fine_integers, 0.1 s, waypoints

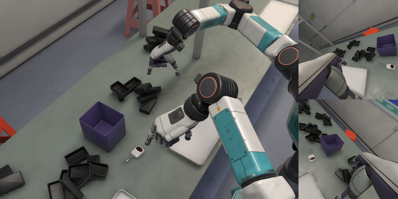R 466 -377 248, -13 20 -97, 90 -39 -20, 65, tips 15 -10 122, 16 103 119, 6 37 87, -9 31 78, -19 32 71. L 537 -8 344, 0 0 -100, -100 0 0, 65, tips 15 10 122, 16 -103 119, 6 -36 87, -9 -32 78, -19 -32 71. Camera 669 436 1020, -12 -66 -74, -98 19 0
46572,-37696,24831,-24401,-15778,9,6492,1492,-1004,12195,1587,10323,11862,618,3652,8717,-869,3145,7817,-1868,3236,7059,53671,-806,34409,22222,-22203,-5,6493,1492,1003,12195,1586,-10331,11860,616,-3648,8714,-866,-3165,7800,-1871,-3241,7059

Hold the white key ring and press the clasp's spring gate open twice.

50817,-31373,20831,-25968,-14513,527,6511,1481,-970,12204,1577,10337,11904,643,3697,8769,-914,3131,7868,-1804,3249,7054,53720,-787,34359,22217,-22195,-5,6528,1504,970,12203,1648,-10344,11902,651,-3653,8728,-910,-3144,7853,-1804,-3254,7052
